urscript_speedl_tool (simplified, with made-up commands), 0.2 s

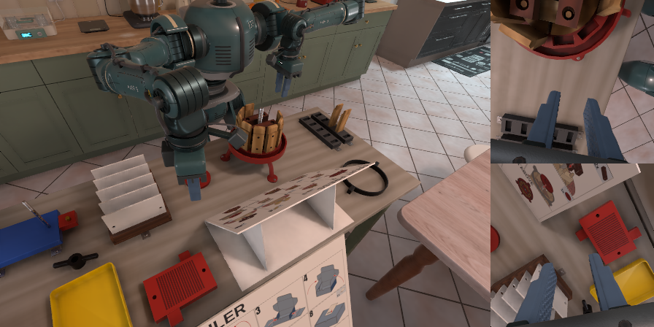R -81 390 314, 0 100 0, 21 0 -98, 36. L 154 434 795, 0 100 0, -51 0 86, 27. Base. Camera 677, 4 71 70, 100 -6 0

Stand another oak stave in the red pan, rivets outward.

right: speedl(in_tool([0.000, 0.000, 0.000, 0.00, 0.00, 0.00]), a=5)
right: rq_move(171)
left: speedl(in_tool([-0.248, -0.044, 0.040, 0.00, 0.02, -0.02]), a=5)
left: rq_move(193)
set_base([0.000, 0.000, 0.00])
